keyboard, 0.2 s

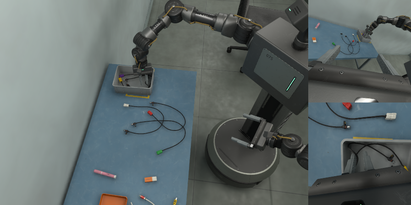R -107 1268 987, 5 95 -32, -99 1 -13, 22. L 337 1021 537, -77 30 56, 52 -22 83, 110. Camera 1342, -3 83 55, 100 4 0

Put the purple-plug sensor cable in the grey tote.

R> a3 r42 w5 e1 z8
